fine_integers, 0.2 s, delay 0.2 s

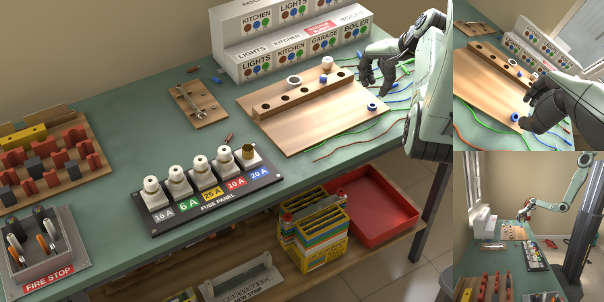R 514 -274 91, 0 1 -100, 100 0 0, 35, tips 19 29 149, 30 83 150, 8 83 150, -13 48 80. Base. Camera -283 536 975, 64 -29 -71, -47 -88 -6
51375,-27413,9145,-22171,-22193,-45,3503,1910,2880,14906,3050,8279,14990,794,8308,14998,-1340,4832,7988,0,0,0

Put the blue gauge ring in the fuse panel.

51389,-27466,8683,-22236,-22199,3,3494,1875,2857,14857,3045,8260,14986,796,8374,14935,-1341,4822,7927,-4,0,4
